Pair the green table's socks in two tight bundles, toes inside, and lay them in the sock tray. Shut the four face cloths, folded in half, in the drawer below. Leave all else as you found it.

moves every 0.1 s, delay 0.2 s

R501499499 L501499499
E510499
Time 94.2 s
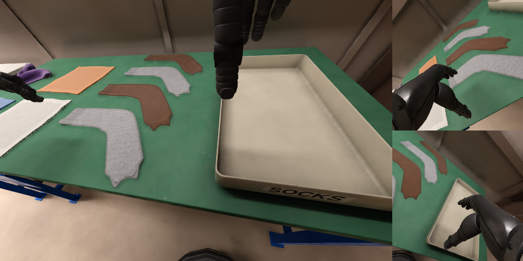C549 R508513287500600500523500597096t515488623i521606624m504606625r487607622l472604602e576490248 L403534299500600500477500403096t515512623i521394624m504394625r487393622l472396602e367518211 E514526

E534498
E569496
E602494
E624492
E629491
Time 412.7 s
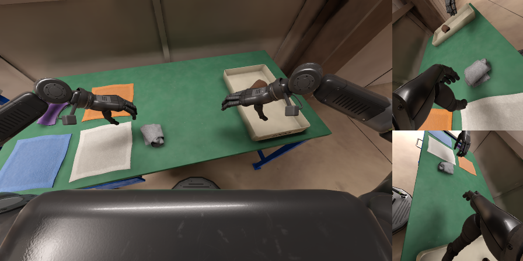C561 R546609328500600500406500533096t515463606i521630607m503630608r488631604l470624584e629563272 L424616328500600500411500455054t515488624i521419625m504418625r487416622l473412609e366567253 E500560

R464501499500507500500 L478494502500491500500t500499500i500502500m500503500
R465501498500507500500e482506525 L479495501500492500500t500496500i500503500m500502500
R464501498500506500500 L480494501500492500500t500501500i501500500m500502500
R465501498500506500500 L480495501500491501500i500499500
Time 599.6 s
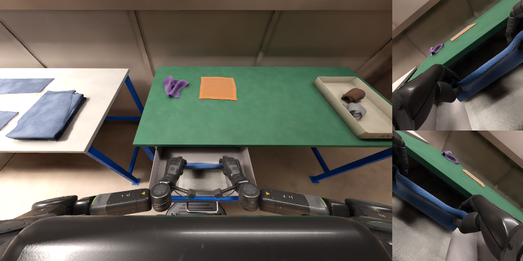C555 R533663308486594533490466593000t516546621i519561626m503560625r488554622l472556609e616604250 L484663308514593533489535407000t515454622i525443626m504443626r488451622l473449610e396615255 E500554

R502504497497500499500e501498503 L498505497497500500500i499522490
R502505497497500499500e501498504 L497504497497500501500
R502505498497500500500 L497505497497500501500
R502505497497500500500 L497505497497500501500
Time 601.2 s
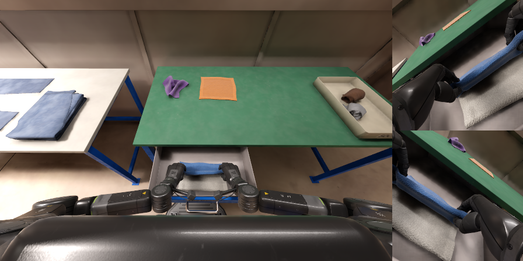C555 R533670301486597518490480598000t516546621i519561626m503560625r488554622l472556609e616604251 L484670302515597518488520403000t513455622i521442626m502443626r488451622l473449610e396615255 E500554

R500500501 L500500501500500500500
hold
hold
hold
L500500501
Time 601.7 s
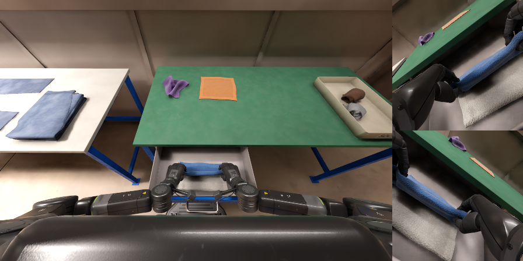C555 R533671301487598518490481598000t516546621i519561626m503560625r488554622l472556609e616605251 L484671301515597518488519403000t513455622i521442626m502443626r488451622l473449610e397615255 E500554

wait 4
Rt503522488i501482493m501492496r500501500l500501500 Lt506476487i499520491m502511495r500499500l499499500
Rt501507496i501491496m501499498r500507500l499507500 Lt504492496i500508496m502502498r499492501l498492501
Rt499487502i501504499m501507500r500511500l500510500 Lt502513501i500494499m502491499r500484500l498484501
Rt498478503i501509500m500510500r500514500l500512500 Lt502522502i500488499m501488499r500479501l500484500
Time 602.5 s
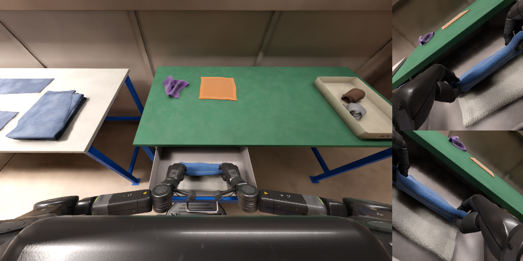C555 R533671301487598518490481598000t516546621i520561626m503560625r488555622l472557609e616605251 L484671301515597518488520403000t513455622i521442626m502443626r488451622l472448610e397615255 E500554

Rt498476503i501509500m500509500l500509500 Lt501523503i499488500m501488500r501487499l501491499
Rt499486501m500504500l500506500 Lt500513501i500492500m500493500r500494499l501494499
Rt500496500i500501500r500502500 Lt500504500i500498500m500498500l501495499
Rt500501500 Lt500499500
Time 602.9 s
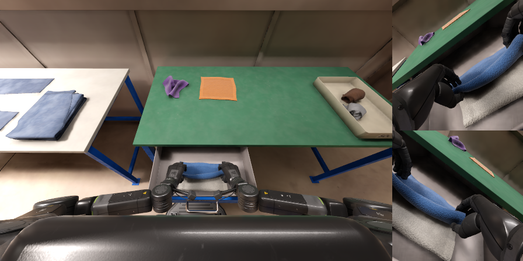C555 R533671301487598518490481598028t515526624i521569625m504570625r488569622l472570610e616605251 L484671301515597518488519403027t515474624i521431625m504431625r488431622l471432610e397615255 E500554

hold
hold
hold
R500499499498500500500 L497499499498500500500
R500498497495500500500 L496498498495499501500
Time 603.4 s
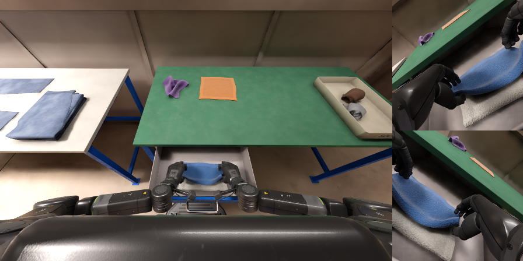C555 R533671301487598518490481598032t515523624i521570625m504570625r488571622l472572610e616605251 L484671301515597518488519403032t515477624i521429625m504429625r487430621l472427609e397615255 E500554

R501497495492500501500 L495497496492499501500
R500496493490500501500 L498496494490499501500
R500496491489500500500 L498495492489500501500
R499494490489500500500 L500494490489500501500
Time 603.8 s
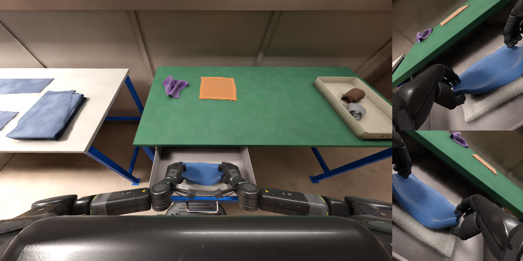C555 R533670299486598511490488599032t515523624i521570625m504570625r488571622l472572610e616604252 L483670300514598511489513401032t515477624i521429625m504429625r487430621l472427609e396614256 E500554

R500493489489500500500 L499493489489500500500
R499491487489500500500 L500491488489500500500
R500490488489500500500 L499489489488500500500
R500488490489500500500 L500488490489500500500
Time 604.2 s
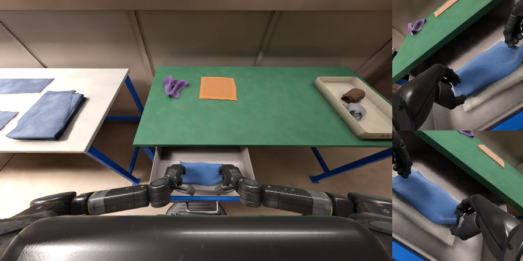C555 R533668295486599497490502600032t515523624i521570625m504570625r488571622l472572610e617602254 L483668295513599497489498401032t515477624i521429625m504429625r487430621l472427609e395613258 E500554

R500486494 L500487493492500500500
R500484497496500500500 L500485497e499497507
R500482499 L500483499e499497507
R500482500 L500482500e500497506
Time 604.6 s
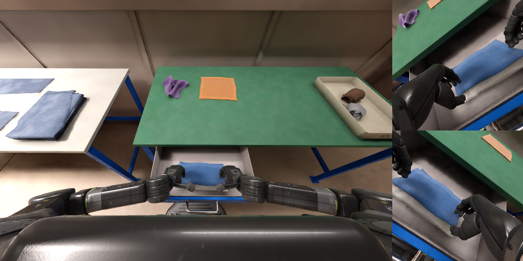C555 R533663290486598485490513599032t515523624i521570625m504570625r488571622l472572610e619599255 L483663291513598485489486402032t515477624i521429625m504429625r487430621l472427609e395612259 E500554

R499484500 L499484500e500498504
R499487500 L499486501e500499504
R500492501 Le500500503
hold
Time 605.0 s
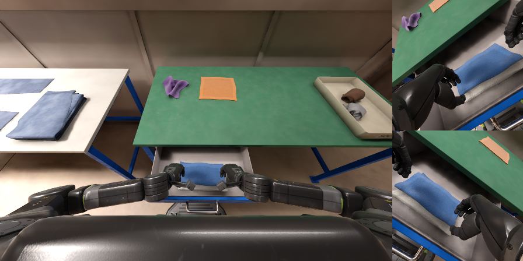C555 R533657290485598485491514599032t515523624i521570625m504570625r488571622l472572610e620598256 L482657291513598485489486402032t515477624i521429625m504429625r487430621l472427609e395611262 E500554

hold
L500499500
hold
R501496502 L501495502501500500500
R502488505502500500500 L502488506
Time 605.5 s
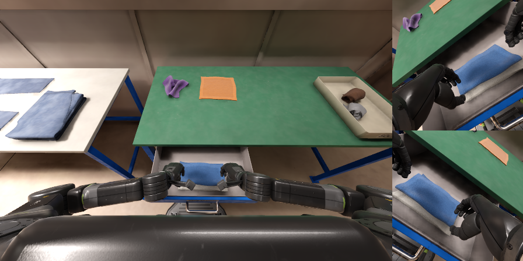C555 R533656290485598485490514599032t515523624i521570625m504570625r488571622l472572610e620597257 L482656291513598485489486402032t515477624i521429625m504429625r487430621l472427609e395611262 E500554

R505476511503500499500 L505476511503500500500
R508467517505500499500e508483509 L507467517504500500500
R510464523505500500500 L509462522506500499500
R508475519504500500500 L509463525506500499500
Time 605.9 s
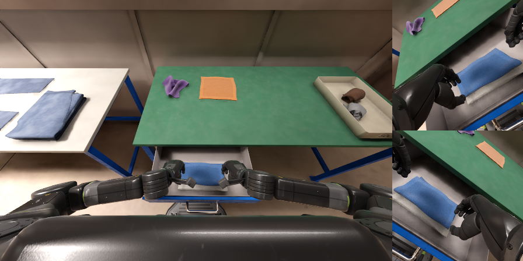C555 R534650293486598487491512599032t515523624i521570625m504570625r488571622l472572610e621596257 L484650293513598487489489401032t515477624i521429625m504429625r487430621l472427609e396611264 E500554

L508471521
L504484512502500500500
hold
hold
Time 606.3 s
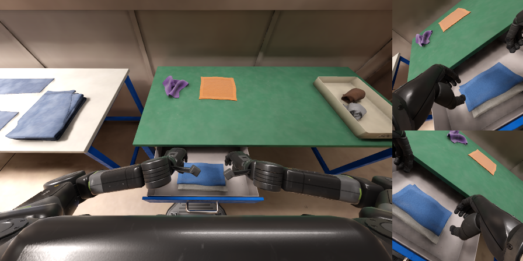C555 R537642298486599492491507599032t515523624i521570625m504570625r488571622l472572610e623590260 L487638301514599493489495401032t515477624i521429625m504429625r487429621l472427609e401611272 E500554

hold
hold
R499494509501500500500t500497500i500504500m500503500r500504500l500504500 L498494509501500500500t500497500i500502500m500502500r500502500l500503500e498494506
R499487519503501500500t500496500m500504500 L495489518503500500500t500495500i500505500m500505500r500504500l500505500e497490510
R498479533505501499500 L492482531505500501500r500504500l500505500e495486516
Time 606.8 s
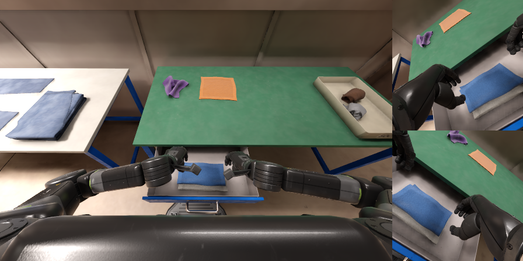C555 R537642298486599492491507599032t515523624i521570625m504570625r488571622l472572610e624590260 L487637302514599494489495401032t515477624i521429625m504429625r487430621l472427609e402611273 E500554

R498477541506502499500t500497500i500502500m500503500r500502500l500502500 L489480538505499501500t500494500i500506500m500506500r500506500l500506500
R498477548506502499500t500496500i500503500m500503500r500503500l500504500 L488479545505499501500i500505500m500505500l500505500
R498481549505502499500i500503500 L488484547503499501500t500496500i500505500m500505500r500504500l500505500
R498485551503503499500 L488487549t500496500i500505500m500505500r500504500l500505500
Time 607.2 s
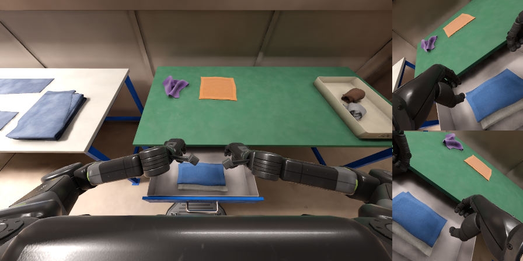C555 R537636309487599497492502600040t515519624i521574625m504575625r487575622l472576610e622589265 L485632312513599499489500401021t515471624i521435625m504435625r487435621l472433609e400607278 E500554

R499487551501503499500e486496528 L487489551500499501500t499496500i500505500m500504500r500504500e497482516
R499488553500504499500 L486490553i500502500m500501500r500504500e498482517
R500489554499504498500 L486492553499498501500t501490497i500505498m500503499r500502500e501484517
R500491553499504499500 L487493553t500498500i500502500m500501500
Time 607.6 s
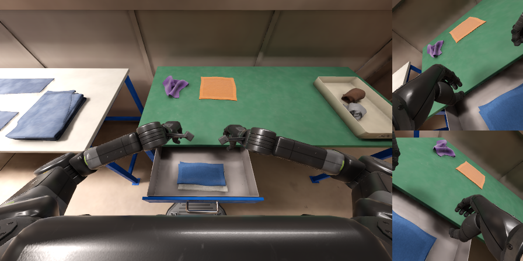C555 R536630328488599502495498600046t514516624i521577625m504577625r487577622l472580610e617589274 L480627330512599501490502401009t515466624i521441625m504441625r487440621l472439609e399601283 E500554

R500492553499504499500 L488494553500499501500t501494498i500504499m500502499
R500494553500503499500 L489495552500499502500t499504501i500497501m500499500
R500496553500503499500 L490496552i500498501m500500501
R501498553500502499500 L491498551500499501500
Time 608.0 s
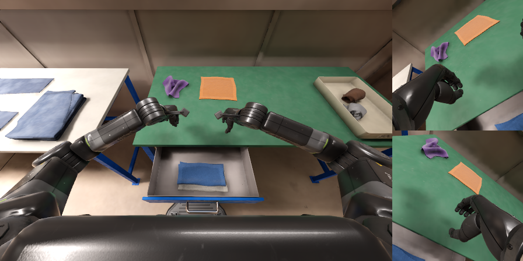C555 R537627348490599500500500600046t514516624i521577625m504577625r487577622l472580610e611587284 L475624350510599500492501400001t515460623i521445625m504443625r487442621l472440609e400595289 E500554

R501500552e477494523 L492500550
R501502552e476493522 L493502549
R502505552e474494522 L493503549
R502507552e470496522 L494505549
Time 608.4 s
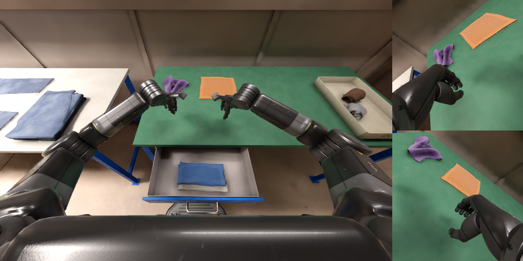C555 R537626368491600499503501600046t514516624i521577625m504577625r487577622l472580610e602586294 L472624370509600499493500400006t515463624i521443626m504443626r487442621l472440609e406592296 E500554

R502509551e468495521 L495506547
R501507543 L496505539
R501506532 L497504529
R501503517 L498502515
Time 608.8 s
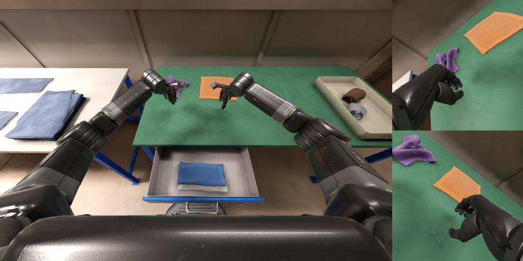C555 R538629388491600499503501600046t514516624i521577625m504577625r487577622l472580610e591583302 L470626389509600499493499400006t515464624i521443626m504443626r487442621l472440609e415588303 E500554

L500500505
hold
hold
hold
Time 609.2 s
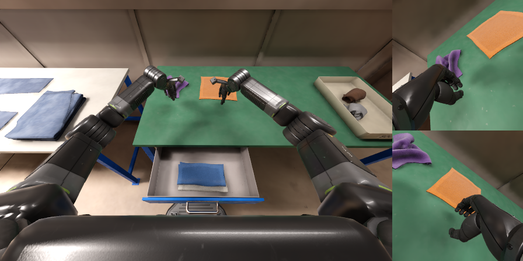C555 R538631397491600499503501600046t514516624i521577625m504577625r487577622l472580610e585582305 L469627397509600499493500400006t515464624i521443626m504443626r487442621l472440609e420586306 E500554

R500500499
hold
R500500498 L501499498
hold
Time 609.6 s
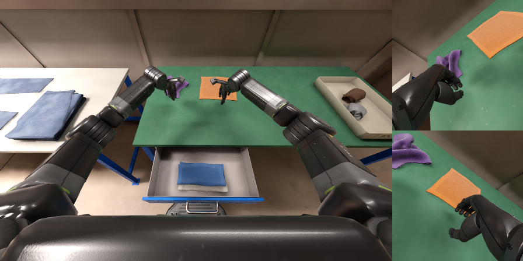C555 R538631397491600500503500600046t514516624i521577625m504577625r487577622l472580610e585582305 L469627397509600500493500400006t515464624i521443626m504443626r487442621l472440609e420586306 E500554

R500499498
hold
hold
B504500500
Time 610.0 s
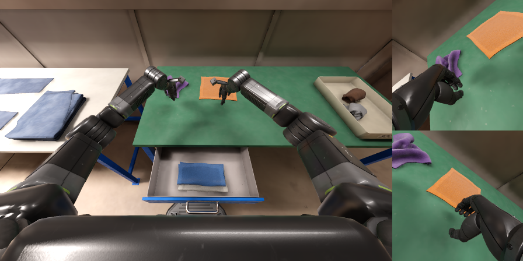C555 R538631397491600500503500600046t514516624i521577625m504577625r487577622l472580610e585583305 L469627396509600500493500400006t515464624i521443626m504443626r487442621l472440609e420586306 E500554

B514500500
B528500500
B538500500
B541500500
L500501502 B535499500
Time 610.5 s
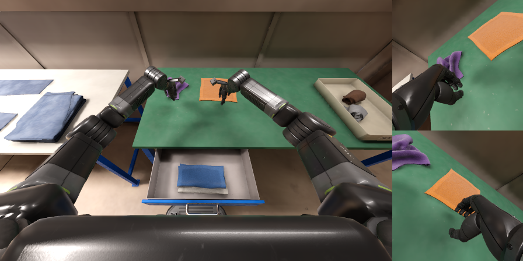C555 R538630398491600501503500600046t514516624i521577625m504577625r487577622l472580610e585583308 L469627398509600500493501400006t515464624i521443626m504443626r487442621l472440609e420586309 E500554

B522499500
hold
hold
hold
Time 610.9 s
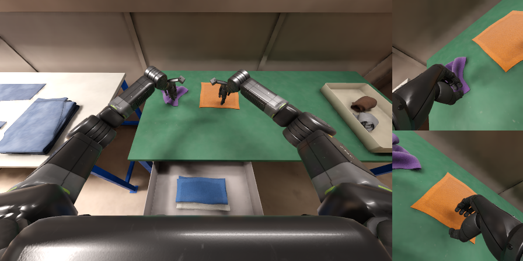C556 R538632395491600499503501600046t514516624i521577625m504577625r487577622l472580610e585582302 L469628395509600499493500400006t515464624i521443626m504443626r487442621l472440609e420586303 E500554

hold
hold
hold
hold
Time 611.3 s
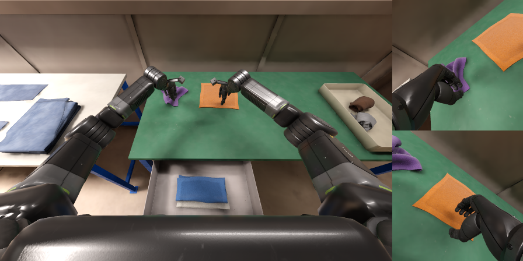C555 R538631397491600500503500600046t514516624i521577625m504577625r487577622l472580610e585583306 L469627397509600500493501400006t515464624i521443626m504443626r487442621l472440609e420586307 E500554

hold
hold
hold
hold
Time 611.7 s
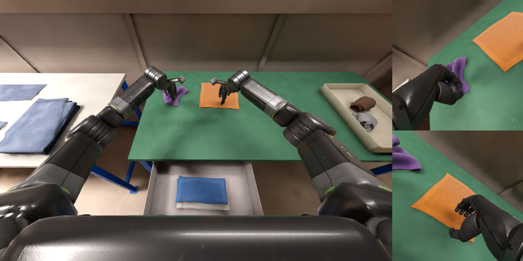C555 R538631397491600500503500600046t514516624i521577625m504577625r487577622l472580610e585582305 L469627396509600500493500400006t515464624i521443626m504443626r487442621l472440609e420586306 E500554

R499501504 L499502504
R498503508 L498505508
R497507513 L498511513
R497510516 L498515515
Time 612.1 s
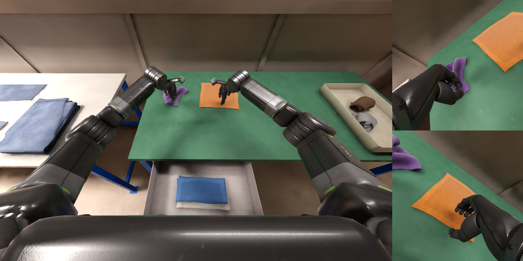C555 R538632397491600500503500600046t514516624i521577625m504577625r487577622l472580610e584583305 L469628397509600500493500400006t515464624i521443626m504443626r487442621l472440609e420586306 E500554

R497513516 L497518515
R498514513 L498519512
R499516509 L498521508500499500500
R499516507 L499521504
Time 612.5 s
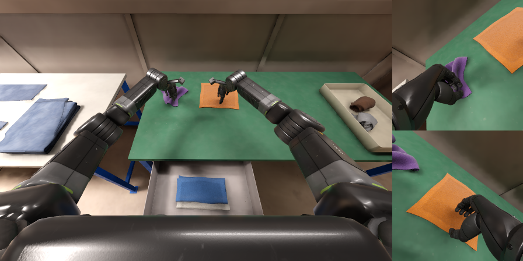C555 R537635403491600500503501600046t514516624i521577625m504577625r487577622l472580610e577582308 L468633402509600499493500400006t515464624i521443626m504443626r487442621l472440609e426585308 E500554

R499515504 L499518502
R499512501 L499514500
R500507499 L500508499
hold
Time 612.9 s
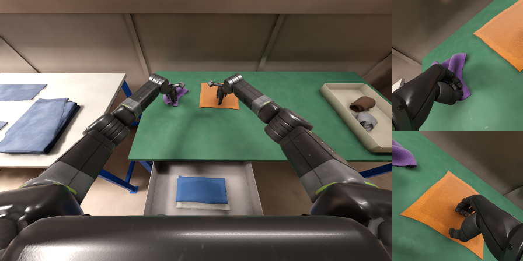C555 R536642406491600500503501600046t514516624i521577625m504577625r487577622l472580610e570583309 L468641405509600499494499400006t515464624i521443626m504443626r487442621l472440609e431586309 E500554

hold
Lm500499500
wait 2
Lm500499500
R500497499
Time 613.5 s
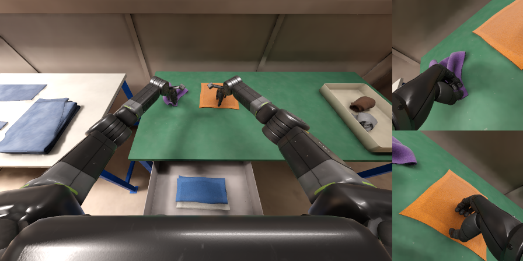C555 R537644407491600500503500600046t514516624i521577625m504577625r487577622l472580610e569583309 L468644405509600499494500400006t515464624i521443626m504443625r487442621l472440609e432587309 E500554

hold
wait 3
R500500498
hold
R500501498 L499500499m500499501
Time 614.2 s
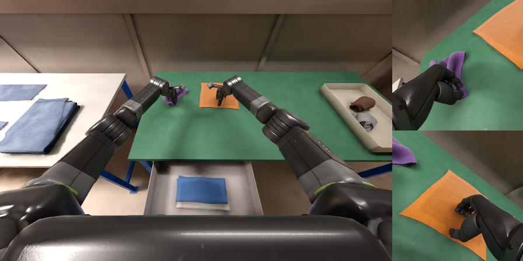C555 R536644407491600500503500600046t514516624i521577625m504577625r487577622l472580610e569583309 L468644405509600499494500400006t515464624i521443626m504443625r487442621l472440609e432587309 E500554

R500501499
Lr500500501
R499501499
hold
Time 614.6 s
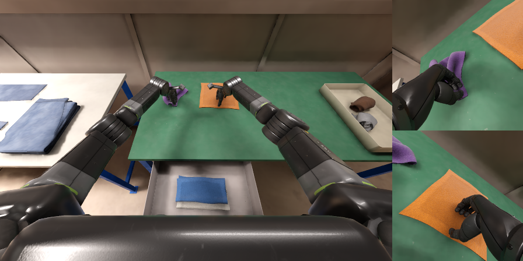C555 R536645407491600500503500600046t514516624i521577625m504577625r487577622l472580610e569584309 L468644405509600499494500400006t515464624i521443626m504443625r487442621l472440609e432587309 E500554

Rt501500500m500501501
L500500499
hold
Lr500500499
R500500496 L500500496
R500500491 L500500492m499498501
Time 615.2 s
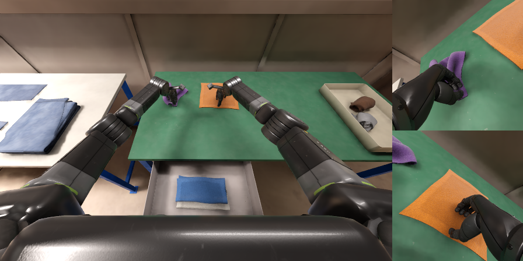C555 R536645407491600500503500600046t515516624i521577625m504577625r487577622l472580610e568584310 L468644406509600499494500400006t515464624i521443626m504443625r487442622l472440609e432587309 E500554

R499501484 L499500484
R499501476t500500501m500501500 L499500476
R499501471 L498500470
R499501468 L498501469
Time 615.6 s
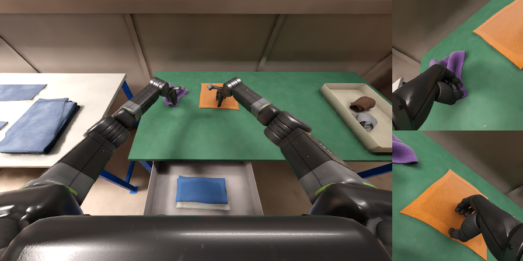C555 R536645404491600500503500600046t515516624i521577625m504578625r487577622l472580610e572585308 L468644403509600500494500400006t515464624i521443626m503442625r487442621l472440609e429588307 E500554

R498501468 L498501469m501500500
R498501469m500499500 L499501469
R498501469t500499500 L499500469
R499501469 L499501469m500500501
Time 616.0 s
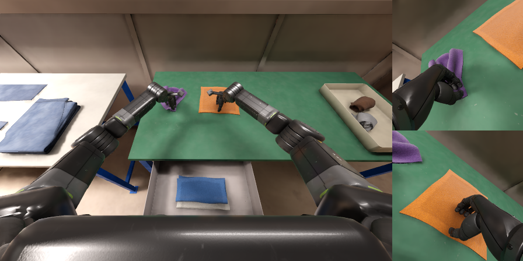C555 R536645394491600501503499600046t515517625i521577625m504579625r487577622l472580610e582590303 L467644393508600500494501400006t515464624i521443626m504442625r487442621l472440609e419594301 E500554

R499501469t500498499 L498501469
R499501469m500499500 L498501469m500501500r500500501
R498501469 L498501469
R498501469m500498500 L499501469
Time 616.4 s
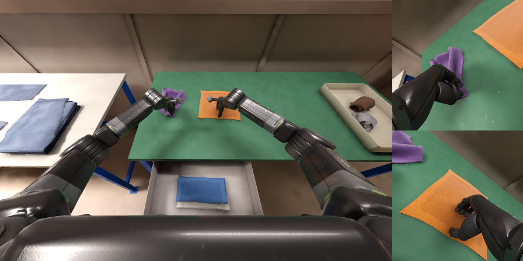C555 R535645383491600501503499600045t515517625i521577625m504578625r487577622l472580610e590593297 L466644382509600500494501400006t515464624i521443626m504442626r487442621l472440609e411598295 E500554

R498501469 L499501469
R498501469m500498501 L498501469
R499501469 L498501469r500500499
R498501469t499499501 L499501469
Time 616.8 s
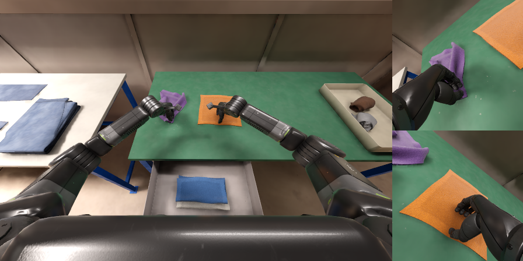C555 R534645372491600501503499600046t515516624i521577625m504577625r487577622l472580610e595595292 L465644371508600500494501400006t515464624i521443626m504443625r487442622l472440609e405600289 E500554

R499502469 L499501469
R498501469 L499501469
R499501469 L498501469
R498501468t500499500 L499501469
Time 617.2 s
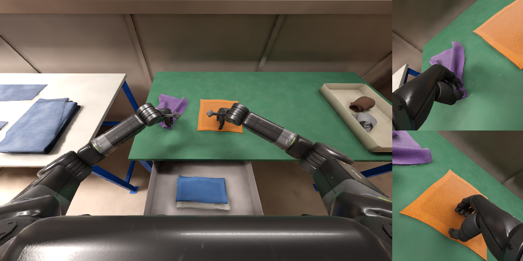C555 R533645362491600501503499600046t515516625i521577625m504577626r487577622l472580610e600597287 L465644360509600500494501400006t515464624i521443626m504443625r487442621l472440609e400602283 E500554

R498502468m499500500 L499501469m499500501
R498501469 L498501469r501501500
R499501473m500500499 L498501473
R499501480m500500499 L499501479m500499500
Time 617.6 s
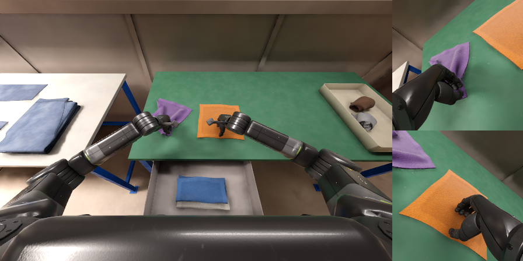C555 R533645351491600501503499600046t514516625i521577625m504577626r487577622l472580610e603599282 L464644349509600500494501400006t515464624i521443626m504443625r487442621l472440609e395603276 E500554

R500501487t501500500 L500501487
Lr499500501
hold
Lm501500501
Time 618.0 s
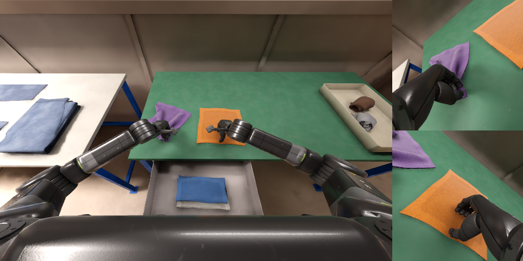C555 R532645343491600501503500600046t515516625i521577625m504577625r487577622l472580610e605600279 L463644342509600500494501400006t515464624i521443626m503443625r488443621l472440609e392603272 E500554

Rm501500500
R500500500m501501501 L500499499t500503501i500497500m501496501r500497500l500497500
R501494500t500499499 L501492499t500503500r500496499
R502488501 L502483500
R504483503 L503476502500501499500t500506500i500493500m499491500r500492500l500494500
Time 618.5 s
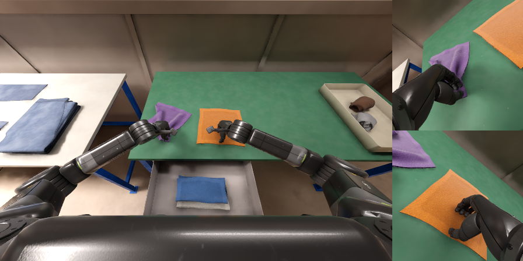C555 R532645342491600500503500600046t515516625i521577625m504577625r487577622l472580610e605600279 L463644341508600499494500400008t515465624i521442626m505442625r487441622l472438609e392603272 E500554

R507482505t500500501m500499500 L506476503t500511500i500488499m499488499r500490500l500490500
R513486507501499500500t500501501 L513482504500502499500t500516500i500484499m500487499r500489500l500486500
R518491510501498501500 L520488507501503499500i500488500m500490500r500489500l501489500
R524495513501497501500 L529493511501504499500l501493500
